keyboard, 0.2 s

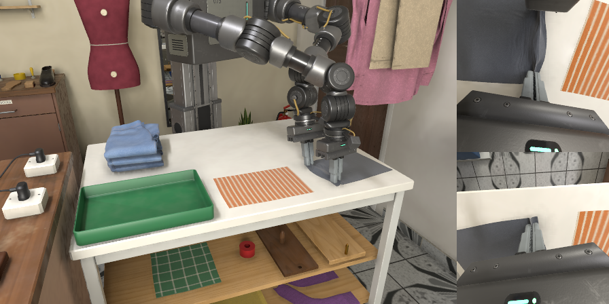R 301 479 875, 5 99 -9, -89 0 -46, 2. L 247 477 988, 11 96 -24, -95 3 -31, 2. Base. Camera 1313, -1 41 91, 100 2 0

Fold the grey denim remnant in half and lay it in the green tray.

R> r2 x2 L> d1 r2 q1 x2
